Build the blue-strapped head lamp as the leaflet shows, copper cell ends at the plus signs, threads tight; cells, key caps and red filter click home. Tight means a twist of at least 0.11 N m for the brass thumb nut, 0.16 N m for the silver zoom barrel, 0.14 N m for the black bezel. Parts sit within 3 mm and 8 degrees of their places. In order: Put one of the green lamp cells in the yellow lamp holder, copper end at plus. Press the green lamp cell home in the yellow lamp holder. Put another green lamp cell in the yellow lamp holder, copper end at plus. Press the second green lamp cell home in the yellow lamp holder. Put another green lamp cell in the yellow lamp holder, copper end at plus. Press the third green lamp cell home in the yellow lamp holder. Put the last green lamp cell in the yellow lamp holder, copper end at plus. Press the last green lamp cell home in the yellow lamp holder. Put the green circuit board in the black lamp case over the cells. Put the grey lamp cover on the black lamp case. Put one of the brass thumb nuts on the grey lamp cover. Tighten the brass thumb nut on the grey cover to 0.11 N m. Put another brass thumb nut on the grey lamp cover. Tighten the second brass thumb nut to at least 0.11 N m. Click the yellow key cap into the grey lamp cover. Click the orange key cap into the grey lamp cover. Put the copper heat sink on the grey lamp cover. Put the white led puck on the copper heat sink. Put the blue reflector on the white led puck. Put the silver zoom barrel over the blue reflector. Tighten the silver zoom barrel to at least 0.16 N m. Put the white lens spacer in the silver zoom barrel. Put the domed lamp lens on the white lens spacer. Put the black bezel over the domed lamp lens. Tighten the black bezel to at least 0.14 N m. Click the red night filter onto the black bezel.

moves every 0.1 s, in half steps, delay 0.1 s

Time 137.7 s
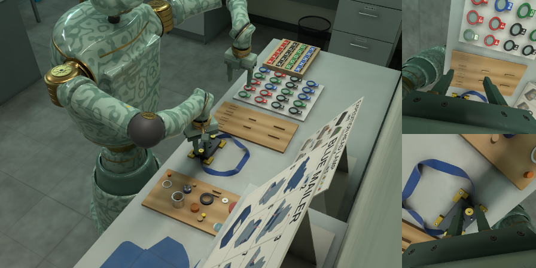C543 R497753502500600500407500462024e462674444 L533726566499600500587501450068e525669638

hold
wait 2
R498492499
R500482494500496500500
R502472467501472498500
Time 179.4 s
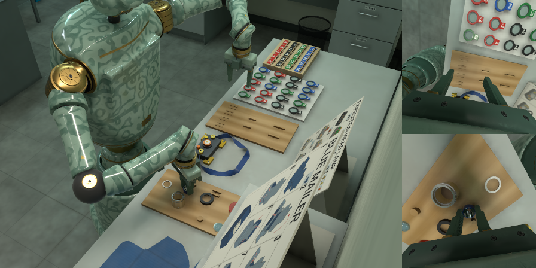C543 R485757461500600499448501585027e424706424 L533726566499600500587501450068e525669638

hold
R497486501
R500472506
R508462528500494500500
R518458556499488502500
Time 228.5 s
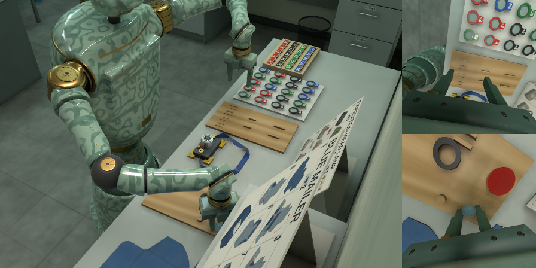C543 R509758425500600499598501522030e438694425 L533726566499600500587501450068e525669638

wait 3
R497494501
R498486506500498500500
R496472526500492500500
R494460551500484500500
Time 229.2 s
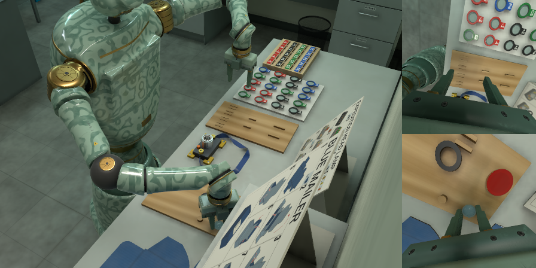C543 R509755428500600499597500525030e437692425 L533726566499600500587501450068e525669638

R492458579500474500500
R489464601502466501500
R490470612501464503500
R489474614501464503500
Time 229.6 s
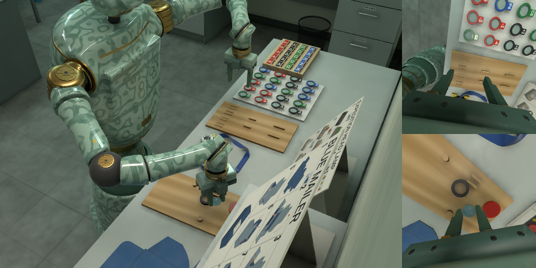C543 R508747448500600499589500546030e439689425 L533726566499600500587501450068e525669638

R489478616502464501500
R489482616500462500500
R489484616500462500500
R489486616502462501500
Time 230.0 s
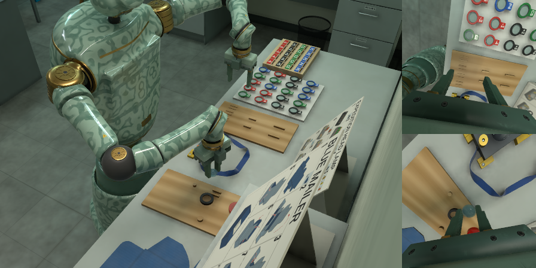C543 R505743473500600499572501569030e448688431 L533726566499600500587501450068e525669638

R490488617502464501500
R489492614500464500500
R488496610500464500500
R490502604502466501500
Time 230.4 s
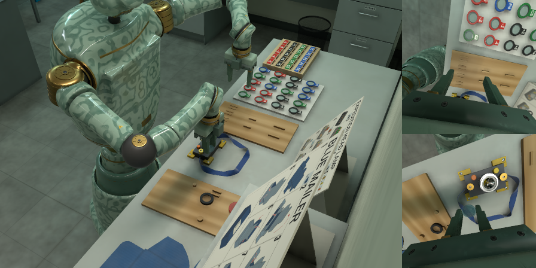C543 R504741498500600499550501586030e459688442 L533726566499600500587501450068e525669638

R492510579502476501500
R495514549500484500500
R497508522
R498502506
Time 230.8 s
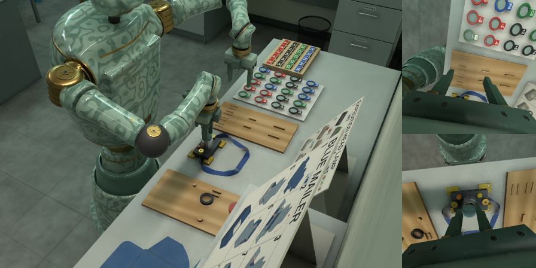C543 R503744511500600499538501592030e464690450 L533726566499600500587501450068e525669638

R498500499503500499500
R500500500
hold
hold
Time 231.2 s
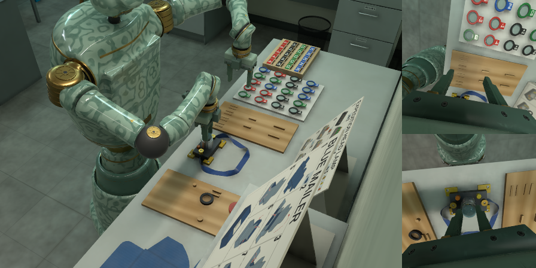C543 R503744511500600500538500592030e464690450 L533726566499600500587501450068e525669638

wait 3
R498500499
R498504499498500499500
R498508499
R500508500
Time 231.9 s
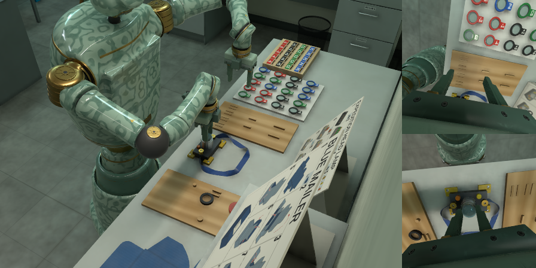C543 R502745511500600499538501592030e464691450 L533726566499600500587501450068e525669638

R500506500
hold
hold
hold
hold
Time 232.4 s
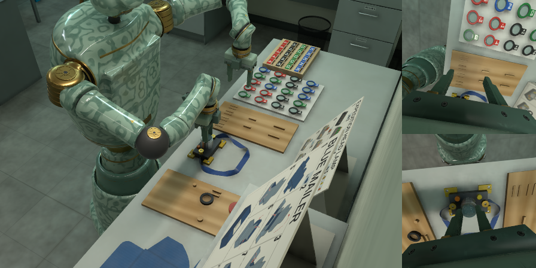C543 R503746511500600499538501592030e464691450 L533726566499600500587501450068e525669638

hold
hold
R498500499500500500510
R498500499500500500507
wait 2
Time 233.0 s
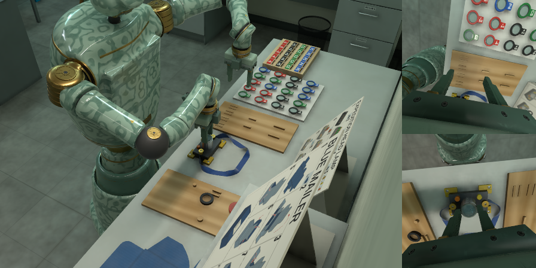C543 R502746511500600499538501592037e464692450 L533726566499600500587501450068e525669638

R499498502500500500504
R499496502
hold
hold
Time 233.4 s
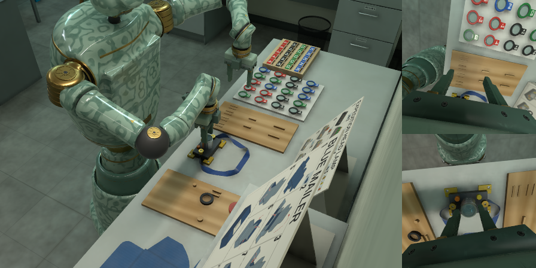C543 R502745511500600499538501592041e464691450 L533726566499600500587501450068e525669638

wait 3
R498488499
R499478496500498500500
R499476470500486500500
R498478441499472502500
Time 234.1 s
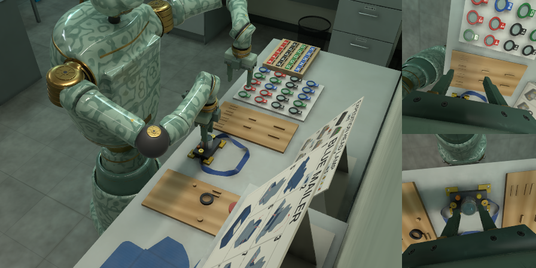C543 R502743510500600499536501593041e463689448 L533726566499600500587501450068e525669638

R498488413500460500500e456512446
R498500394500450500515e441526441
R496510387500446500500e436530444
R496516387500446500500
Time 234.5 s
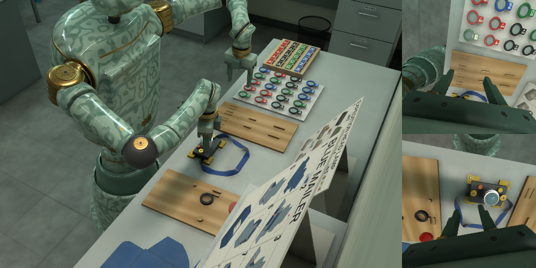C543 R502741489500600499504501600056e451693435 L533726566499600500587501450068e525669638

R497520390500448500500
R498524388498448499500
R498530394498450499500
R497532405498456499500
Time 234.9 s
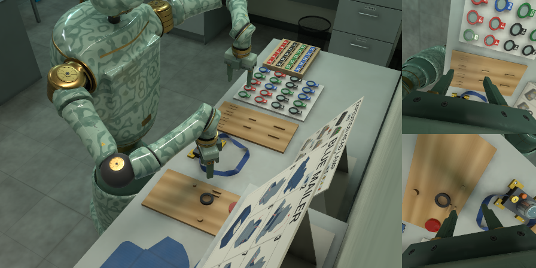C543 R501746465500600500465500594056e438699428 L533726566499600500587501450068e525669638

R496532432498468499500
R498528460500480500500
R501516484500490500500
R501506496
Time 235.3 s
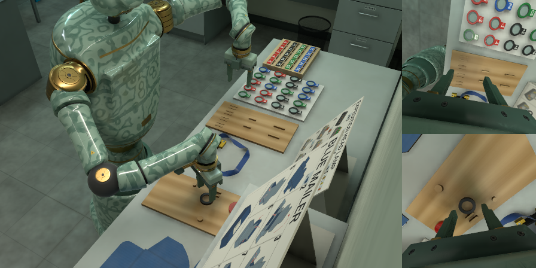C543 R501752452500600500445500584056e433703427 L533726566499600500587501450068e525669638

R500500500498500499500
hold
hold
hold
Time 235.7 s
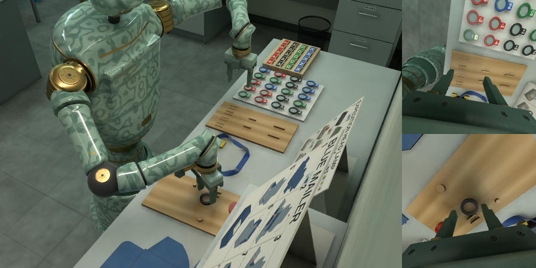C543 R501753451500600499445501584056e433703427 L533726566499600500587501450068e525669638

hold
R499512504
R499524504
R499524502
R500516500
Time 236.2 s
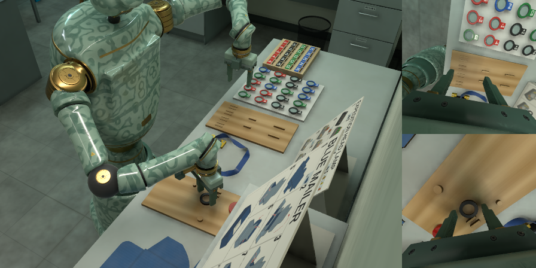C543 R501757452500600499445500584056e433706428 L533726566499600500587501450068e525669638

hold
R498500499
hold
R499500502500500500493
R499500502
